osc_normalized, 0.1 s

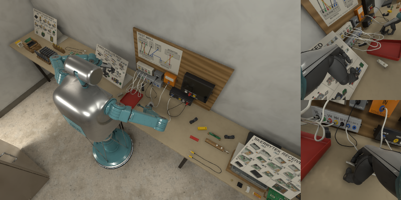R 405 -222 -3, 8 45 -89, 98 -18 0, 11, tips 18 28 106, 18 66 107, 6 44 74. L 414 202 184, -14 -23 -96, -84 54 0, 10, tips 17 -29 106, 18 -65 108, 6 -43 74. Base. Camera -274 -700 1418, 45 29 -84, 55 -83 1

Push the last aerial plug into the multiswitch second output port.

[-0.040, -0.004, -0.002, 0.000, 0.002, 0.033, 0.76, 0.000, 0.000, 0.000, 0.000, 0.000, 0.000, 0.000, 0.000, 0.000, 0.000, 0.000, 0.000, 0.000, 0.000, 0.000, 0.78, 0.000, 0.000, 0.000, 0.000, 0.000, 0.000, 0.000, 0.000, 0.000, 0.000, 0.000, 0.000]
